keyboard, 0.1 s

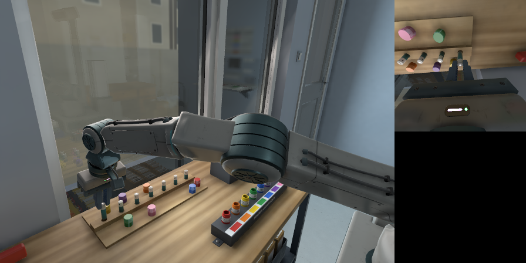R -260 401 524, -19 97 18, -67 0 -74, 13. Base. Camera 485, 1 33 94, 100 -2 0

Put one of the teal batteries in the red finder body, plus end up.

> d13 r14 s1 x5
